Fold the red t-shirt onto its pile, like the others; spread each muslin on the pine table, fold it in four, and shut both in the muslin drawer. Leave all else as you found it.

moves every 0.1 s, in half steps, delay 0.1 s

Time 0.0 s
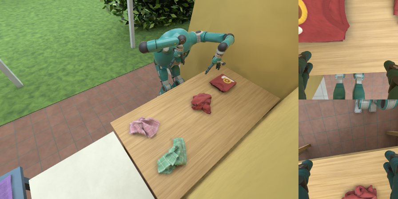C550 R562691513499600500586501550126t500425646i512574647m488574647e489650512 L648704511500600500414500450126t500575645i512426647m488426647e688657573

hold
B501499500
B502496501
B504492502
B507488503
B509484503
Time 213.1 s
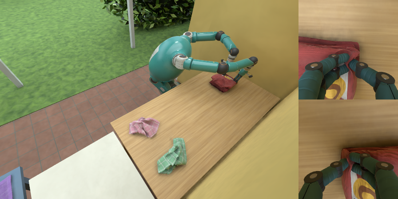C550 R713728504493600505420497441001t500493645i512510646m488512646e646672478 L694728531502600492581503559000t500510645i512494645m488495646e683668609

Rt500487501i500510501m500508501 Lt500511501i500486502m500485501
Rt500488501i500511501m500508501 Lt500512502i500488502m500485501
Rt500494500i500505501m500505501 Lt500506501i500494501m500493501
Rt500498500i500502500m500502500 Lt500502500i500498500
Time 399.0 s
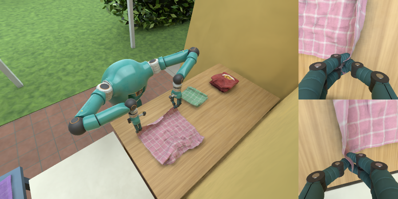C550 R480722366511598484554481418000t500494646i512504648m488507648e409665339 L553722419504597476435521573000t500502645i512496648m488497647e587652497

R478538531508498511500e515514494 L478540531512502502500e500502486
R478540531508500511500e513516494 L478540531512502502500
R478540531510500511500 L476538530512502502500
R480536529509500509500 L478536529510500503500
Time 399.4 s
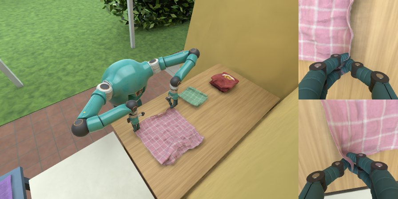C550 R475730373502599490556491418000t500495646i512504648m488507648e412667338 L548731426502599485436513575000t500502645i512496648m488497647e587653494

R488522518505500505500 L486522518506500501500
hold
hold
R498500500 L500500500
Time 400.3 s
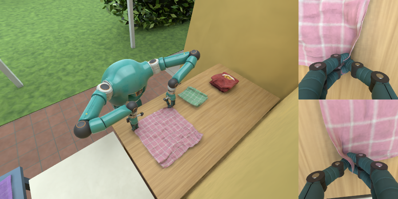C550 R472735378497600494557496418000t500494646i512504647m488507648e413670337 L545736431501599489436509576000t500502644i512496647m488496647e588654492

Rt500477501i500523501m500521500 Lt500525502i500478500m500480500
Rt500484501i500516501m500515501 Lt500517501m500484501
Ri500506500m500506500 Lt500507500i500493500m500492500
Rt500499500 Lt500502500i500498500m500497500
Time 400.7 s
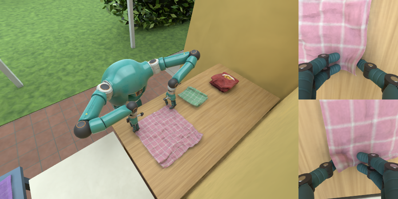C550 R472736378497600494557496418034t500474645i512525647m488525647e413670337 L545736431501599490436509576033t500526645i512475646m488477646e588654492

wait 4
Lt500499500
hold
hold
hold
R496474503504502499500 L501474506508500499500
R494448501506502499500 L503446510514498500500
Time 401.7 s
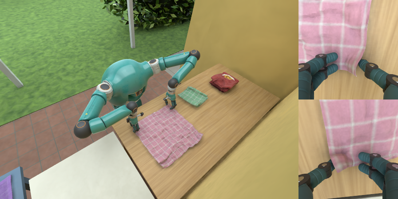C550 R472735378497600494556497418037t500472646i512526646m488526646e413670337 L545735431501600490436508576037t500527645i512473646m488474646e588654492

R501438494506500497500 L508438501512498500500
R514442482506500497500 L518442485508496501500
R528448468504500497500 L528448468e491480491
R535456459504500497500 L534456457504496499500e491482481
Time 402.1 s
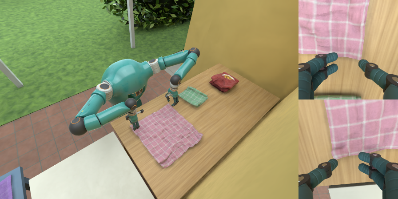C550 R473722375499600498556499417037t500472646i512526646m488526646e409665339 L547722430500600498434502575037t500527645i512473646m488474646e586650493

R538472456 L536472453504496499500e496492472
R536488457 L534486453e498498470
R537496459 L534498455500498500500e498500472
R537500459 L534502455500496500500
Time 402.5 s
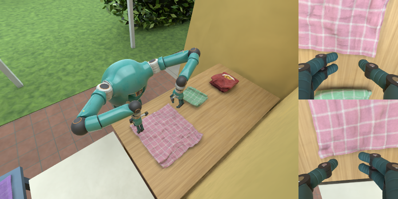C550 R482717366500600500556500417037t500472646i512526646m488526646e412664339 L555717420500600500432500574037t500527645i512473646m488474646e585648488

R536500457e524504497 L532500453500496500500
R538502456e522500497 L532498453
R538500456 L534500453500498500500
R540500456 L536502451500496500500
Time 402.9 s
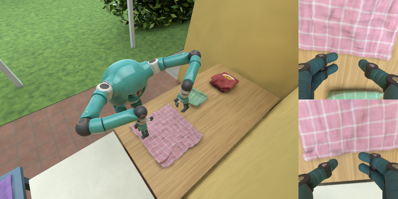C550 R490717357500600500556500417037t500472646i512526646m488526646e417665338 L563717410500600500431500572037t500527645i512473646m488474646e585648481

R540502456 L535502449498496498500
R540502454 L535502449
R540502452 L535502447500498500500
R542504452 L535502447500496500500e488504455
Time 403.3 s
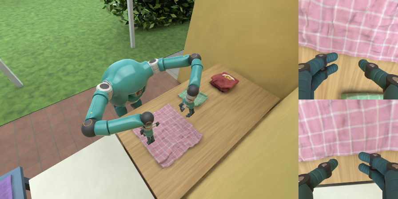C550 R499717347500600500556500417037t500472646i512526646m488526646e424667337 L571717399500600500429500571037t500527645i512473646m488474646e584650473

R544504451 L537504444e486504456
R546504451 L536502442498496498500
R545504449 L536506442
R545504447 L538506440500498500500
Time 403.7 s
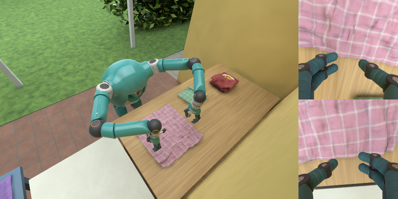C550 R509718337499600500556500417037t500472646i512526646m488526646e433669338 L579718387500600500427500569037t500527645i512473646m488474646e582652462

R547506447 L538506438500498500500
R547508447 L538506438498496498500
R549508445 L540508436
R547508447 L538508438500498500500
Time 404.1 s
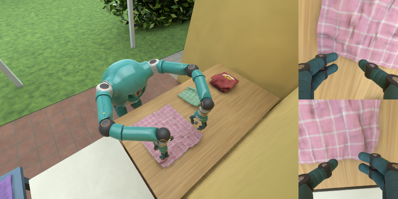C550 R519720325499600500556501417037t500472646i512526646m488526646e445670340 L587720374500600500426500567037t500527645i512473646m488474646e577657449

R530506468 L523508462500498500500
R511502488 L508502487
hold
hold
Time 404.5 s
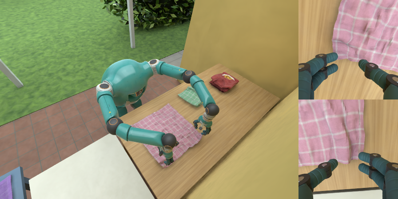C550 R524721319499600500556500417037t500472646i512526646m488526646e454671344 L591721367500600500425499567037t500527645i512473646m488474646e571663439

R500514498 L510506486500502498500
R502528498 L516510473500506500500
R502532498 L514514472500508500500
R502528498 L513514476500506500500
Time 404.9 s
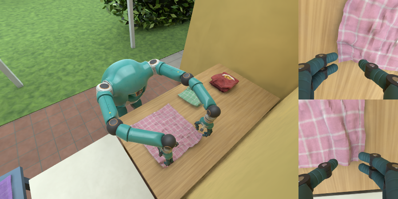C550 R525725319500600500556500417037t500472646i512526646m488526646e454673343 L594722364500600500427500569037t500527645i512473646m488474646e567665435

R500526500 L510516482500506498500
R500526500502500498500 L504518487500506498500
R500526498 L503522494500504500500
R500524498500500500500 L502526498500504500500
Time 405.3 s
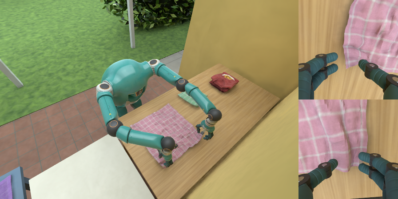C550 R525730319501600500556500417037t500472646i512526646m488526646e454676343 L595726361501600500430500572037t500527645i512473646m488474646e559671426

R502522500 L502526498
R502520502 L502528500500502500500
R500520500 L500532498500502500500
R498518500 L500532498500502500500
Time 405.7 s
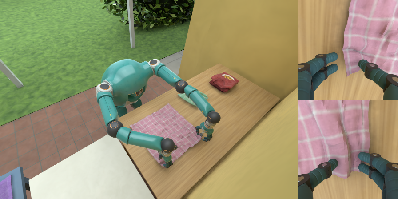C550 R525735319500600500556500417037t500472646i512526646m488526646e454678343 L596732360500600500432500573037t500527645i512473646m488474646e558675425

R500510500 L500520498
hold
hold
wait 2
R500504500
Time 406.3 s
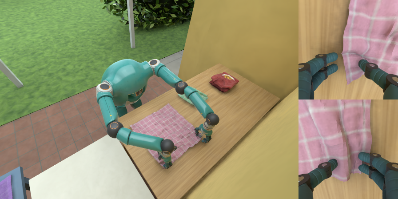C550 R525737319500600500556500417037t500472646i512526646m488526646e454679342 L596735360500600500432500574037t500527645i512473646m488474646e559677425

R500506500
R500508500
R500508500
R500508500
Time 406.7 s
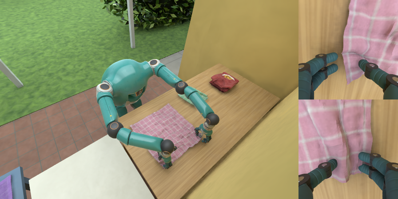C550 R525738319500600500556500417037t500472646i512526646m488526646e454680342 L596735360500600500432500574037t500527645i512473646m488474646e559677425

R500506500
R500508500
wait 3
Ri500501501m500501501
hold
hold
Rt500505500i500495500m500496500 Lt500495500i500505500m500505500
Rm500495500
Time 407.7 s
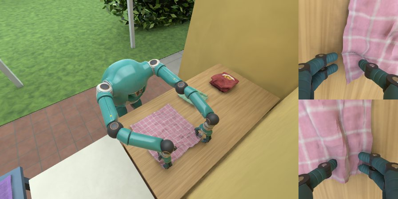C550 R525738319501600500556499417036t500472645i512526647m488526646e454680342 L595735360500600500432500574037t500527645i512473646m488474646e559677425

Rt500505500i500495500 Lt500495500i500505500m500505500
Rt500505500i500495500m500496500 Lt500495500i500505500m500505500
Rt500505500i500495500m500496500 Lt500495500i500505500m500505500
Rt500505500i500495500m500496500 Lt500495500i500505500m500505500
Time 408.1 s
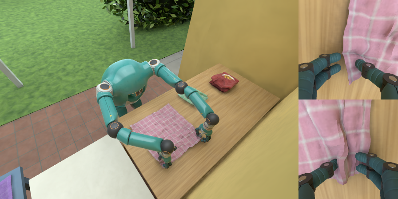C550 R525738319500600500556500417026t500477646i512520646m488521646e454680342 L595735360500600500432500574023t500520645i512480646m488480647e559677425

Rt500505500i500495500m500496500 Lt500495500i500505500m500505500
Rt500506499i500495500m500496500 Lt500495500i500505500m500505500
Ri500495500m500496500 Lt500495500i500505500m500505500
Rt500506500i500495500m500496500 Lt500495500i500505500m500505500
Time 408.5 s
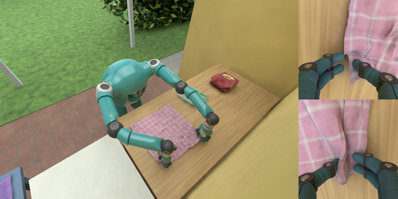C550 R525738319500600500556500417017t500481645i512515646m488516646e454680342 L595735360500600500432500574012t500514645i512486647m488486647e559677425

R498508500i500496500m500496500 Lt500495500i500505500m500505500
Rt500504500i500496500m500496500 Lt500495500i500505500m500505500
Rt500505500i500495500m500496500 Lt500495500i500505500m500505500
Rt500505500i500495500m500496500 Lt500495500i500505500m500505500
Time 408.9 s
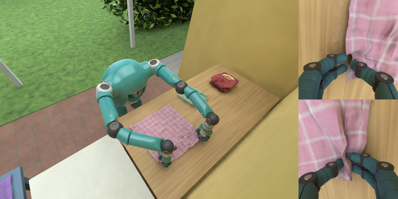C550 R525738319500600500556500417008t500485646i512510646m488511646e453680342 L595735360500600500432500574000t500508645i512491647m488492647e559677425

Rt500505500i500495500m500496501 Lt500495500i500505500m500505500
Rt500506500i500495500m500496501 Lt500495500i500506500m500506500
Rt500506500i500495500m500495500 Lt500497499i500504499m500504499
Rt500506500i500495500m500494500 Lt500490495i500508496m500509496
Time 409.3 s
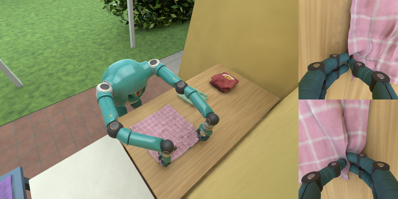C550 R525738319500600500556500417001t500489646i512505647m488508647e454680342 L595735360500600500432500574000t500506647i512495648m488494648e559677425

Rt500502499i500495499m500493499 Lt500482491i500514493m500515493
Rt500507497i500495498m500495498 Lt500478488i500517492m500518491
Rt500515493i500489495m500490495
Rt500521490i500484492m500485493
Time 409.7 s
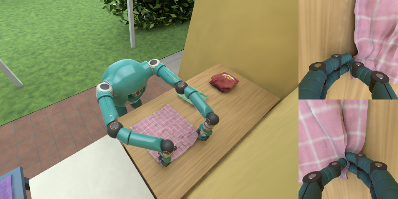C550 R525738319501600500556499417000t500490646i512504648m488506647e454680342 L596735360500600500432500574000t500504646i512498646m488496648e559677425

Rt500522489i500483491m500483492
hold
Rm500484492
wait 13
R496502503 L498492502
R494494503 L495482507
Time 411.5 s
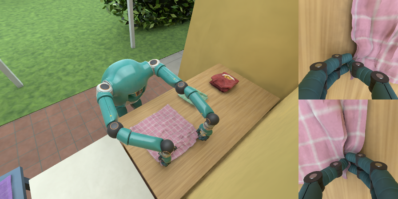C550 R525738319501600500556499417000t500492646i512504647m488505647e453680342 L595735360500600500432500574000t500504646i512499646m488496647e559677425

R495484505 L495476511
R495480505 L493476511500502500500
R497478505 L493476511
R497478505500500502500 L493476511
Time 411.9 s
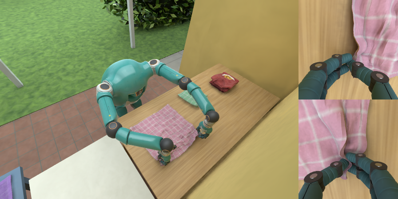C550 R524735320500600500556500417000t500493646i512504647m488504647e452679342 L594731362501600500433500574000t500504646i512499646m488496647e565672431

R497478505 L493476511
R497480505 L493480509
R496488503 L497488506
L498496502
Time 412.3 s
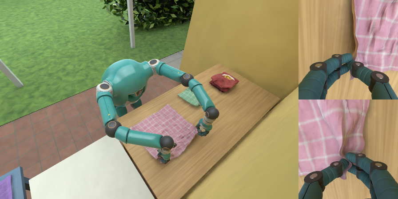C550 R523731321500600500556500417000t500493646i512504647m488504647e452676342 L593726364501600500433500574000t500504646i512499646m488496647e568667435

hold
hold
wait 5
R493486507498500498500 L491484509498500500500
R488472514 L485470520498502498500e523462537
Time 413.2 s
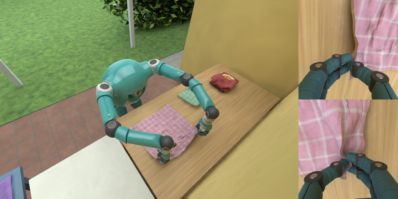C550 R523730321500600500556500417000t500493646i512504647m488504647e451676342 L593725364500600500433500574000t500504646i512499646m488496647e568667435

R484466518497500496500 L480462527496502499500
R484470518495500497500 L478466527496500499500
R484472518495498497500 L480468527498500498500
R484474518 L480472527498500498500
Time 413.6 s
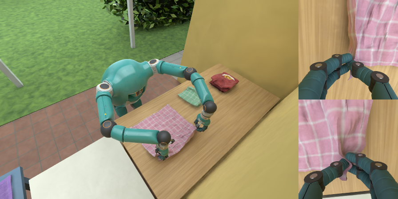C550 R520724324502600497556497417000t500493646i512504647m488504647e446673340 L589718369502600497434503575000t500504646i512499646m488496647e574659444

R483478521498500498500 L480474527498500498500
R483480523495500497500 L478476529498502498500
R481484521 L476480530498502498500
R481488521498500498500 L476486532498500498500
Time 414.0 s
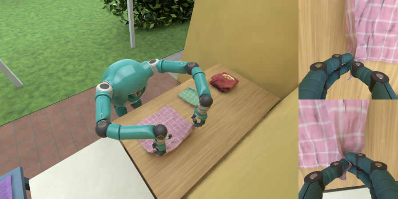C550 R516719329504600494557493418000t500493646i512504647m488504647e440670339 L584713375503600495434506575000t500504646i512499646m488496647e577653452

R481492523495500497500 L478490531498500498500
R481492523495500497500 L476490534
R479492525495500497500 L474492534498502500500e509484535
R477494525 L474492534498502498500e507482537
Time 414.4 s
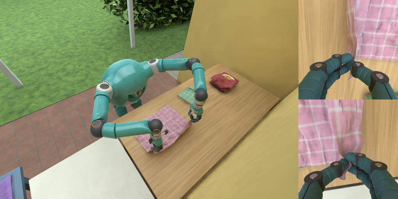C550 R512717333507599491556489418000t500493646i512503647m488504647e434669338 L579710382505600493435508575000t500504646i512499646m488496647e580650460

R478494527498500498500 L473492536498500498500e507484535
R478494527495500497500 L473494536498500498500
R478496527495500497500 L473494536
R476498528495500497500 L473494538498500498500
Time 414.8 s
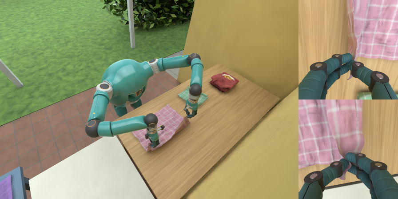C550 R508715338508599489556486418000t500493646i512503647m488504647e428668337 L573708388506599491435510575000t500504646i512499646m488496647e581647468

R478498527 L475496536498500498500
R478498527496500499500 L475498536498502498500
R477498525495500497500 L474500534
R479500525495500497500 L474500534498500500500
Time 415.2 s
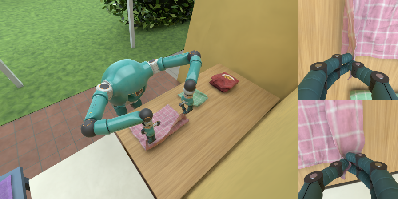C550 R503715344511598486556482419000t500493646i512503647m488504647e423667337 L567707396508599490436513575000t500504646i512499646m488496647e582645475

R479504523 L476504532e502492526
R479506525498500498500 L476508532
R479510525498502498500 L476512532500500502500
R479514523496500499500e482492502 L476516532
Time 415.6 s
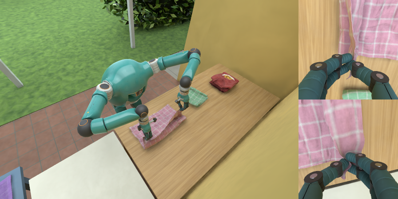C550 R497715350513597482555478420000t500493646i512503647m488504647e419666338 L561708404508599488436514575000t500504646i512499646m488496647e583644480

R481516523496500499500e482498501 L478520531
R481516523497500496500e482504501 L478524529500500502500
R479520523497500496500e486504502 L476528530
R479522523 L478530529
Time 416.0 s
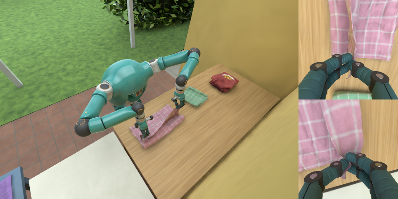C550 R493719355515597480555475420000t500493646i512503647m488504647e415666338 L556712411507599488436514576000t500504646i512499646m488496647e584645484

R481526523498500498500 L478532529500500502500
R483524521496500499500 L480530527
R488514514 L488518518
hold
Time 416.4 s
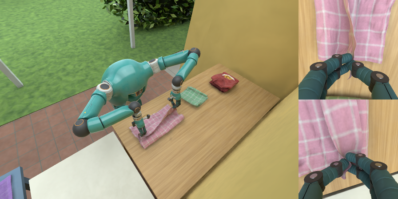C550 R489723360517596477554471421000t500493646i512503647m488504647e413668338 L551719417506599488436513576000t500504646i512499646m488496647e585647487

L500502500
hold
hold
hold
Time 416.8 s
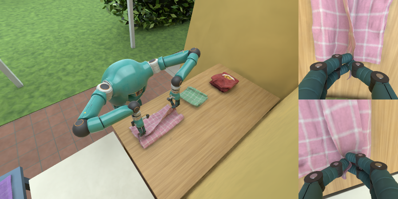C550 R488724360517596477554471421000t500493646i512503647m488504647e413668338 L550720418506599488436513576000t500504646i512499646m488496647e585647487

hold
R497508505 L495510507
R493514511 L490520514
R490518514500500502500 L488524516502500502500
R490516514 L488522514
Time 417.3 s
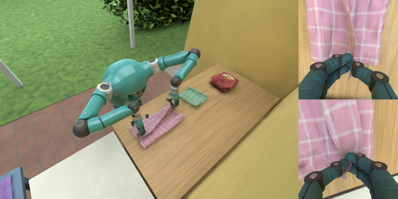C550 R487726362517596477554471421000t500493646i512503647m488504647e413668338 L549722419506599488436513576000t500504646i512499646m488496647e586648487

R490518514498502502500 L488524516502502502500
R490518514498502502500 L488524516502500502500
R491516511 L488524516502500502500e500500498
R489516512500500502500 L488524516503500504500
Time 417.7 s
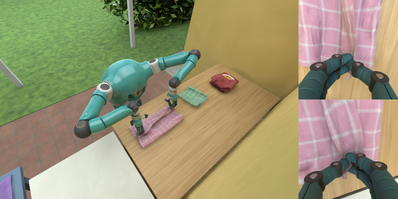C550 R485729364515596476554471421000t500493646i512503647m488504647e414670337 L547727422504599490436511576000t500504646i512499646m488496647e586650487

R490518514501500504500 L488522514502500502500
R492518513 L488524516502500502500
R491516511 L488524516502500502500
R489516512500502502500 L490522516502500502500
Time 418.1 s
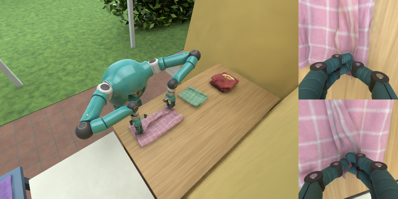C550 R483733367513596476554472421000t500493646i512503647m488504647e415672337 L543733426503600492436508576000t500504646i512499646m488496647e586651486

R493510509 L493512509
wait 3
Li500513493
Rt500515491i500488493m500490494 Lt500485491i500508495m500512493
Rt500501497i500502497m500503498 Lt500501497i500495499m500498497
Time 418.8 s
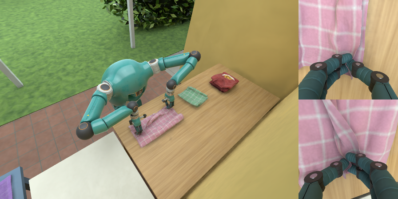C550 R481735369512596476554473420000t500493646i512503647m488504647e416673337 L542735428502600492436507576000t500504646i512499646m488496647e587652485

Rt500487500i500516499m500516500 L500502500t500516499i500483500m500485499
Rt500483501i500519500m500518501 Lt500520500i500481501m500482500
Rt500484501i500517501m500516501 L500500500t500520501i500480501m500484501
Rt500493500i500508500m500508500 Lt500509501i500490501m500492501
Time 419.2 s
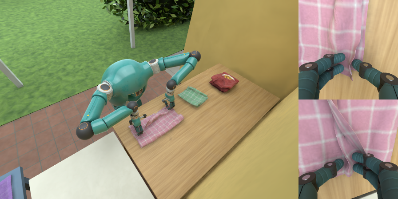C550 R481735369512596476554473420021t500480645i512518646m488518646e416673337 L542735428502600492436507576019t500519645i512484646m488482646e587652485

Ri500502500m500503500 Lt500502500i500496500
Lt500499500
hold
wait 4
R493496507502498502500 L498492502502500502500
